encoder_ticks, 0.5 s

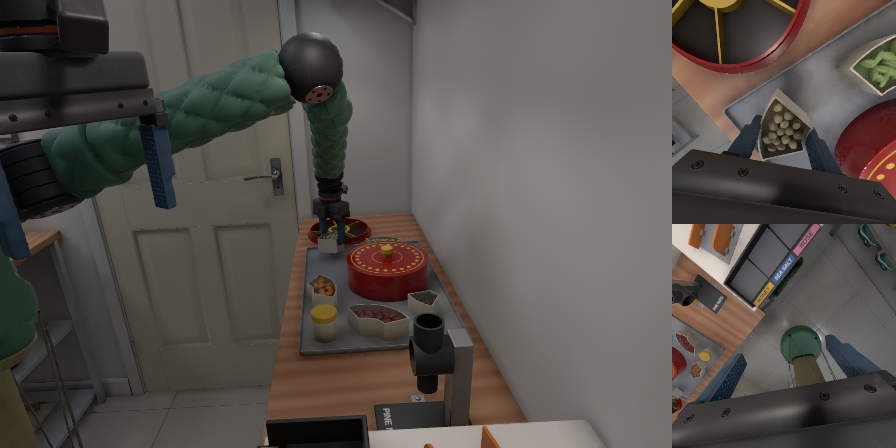R joints 113 22 -85 104 -66 97 -96, 637 80 1306, 0 0 -100, 0 -100 0, 110. L joints 114 31 110 105 76 54 -46, 271 900 907, 0 0 -100, 99 -14 0, 58. Torso joints 688. Base. Camera 983 -77 1411, -54 76 -35, 83 56 -5
3335,2302,1076,3234,1295,3153,959,110,3346,2400,3304,3246,2911,2663,1530,58,688,0,0,2048

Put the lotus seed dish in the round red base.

3335,2301,1076,3233,1295,3153,959,110,3397,2496,3227,3108,2811,2714,1267,49,688,0,0,2048
